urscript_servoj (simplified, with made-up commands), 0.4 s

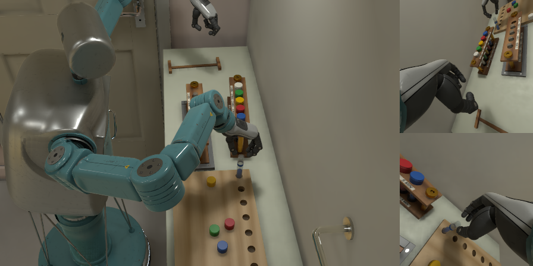R joints 134 38 -107 111 77 -73 76, 560 -141 134, 0 0 -100, 100 -1 0, 25, tips 15 27 124, 22 67 125, 4 67 125. L joints 142 75 -101 100 113 -78 -13, 498 355 210, 0 0 -100, -76 65 0, 19, tips 17 -23 106, 17 -71 107, 6 -43 75. Torso joints 190. Base. Camera 367 -965 1066, 6 70 -72, 100 -8 0
right: servoj([2.3340, 0.6622, -1.8668, 1.9417, 1.3377, -1.2698, 1.3346])
right: rq_move(188)
right: set_thumb([0.015, 0.027, 0.124])
right: set_index([0.022, 0.067, 0.125])
right: set_middle([0.004, 0.067, 0.125])
left: servoj([2.4738, 1.3056, -1.7649, 1.7413, 1.9739, -1.3527, -0.2243])
left: rq_move(205)
left: set_thumb([0.017, -0.023, 0.106])
left: set_index([0.017, -0.071, 0.107])
left: set_middle([0.006, -0.043, 0.075])
set_torso([0.190])
set_base([0.000, 0.000, 0.0000])

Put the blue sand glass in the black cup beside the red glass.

right: servoj([2.3210, 0.6638, -1.8718, 1.9506, 1.3191, -1.2635, 1.3487])
right: rq_move(189)
right: set_middle([0.004, 0.066, 0.125])
left: rq_move(206)
left: set_thumb([0.018, -0.023, 0.106])
set_base([0.000, 0.000, -0.0001])
